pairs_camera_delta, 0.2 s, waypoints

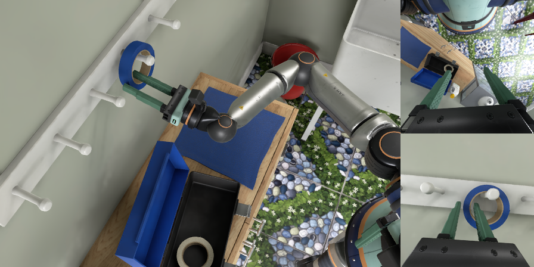R -154 -117 866, -89 -46 4, 42 -78 46, 31. L 267 205 566, 1 51 86, 33 81 -48, 80. Camera 1208, -1 -51 -86

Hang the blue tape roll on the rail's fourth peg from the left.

R: rotation rx=-0.1 ry=+0.0 rz=+0.0 grip=+11 | L: position x=+0 y=+0 z=+0
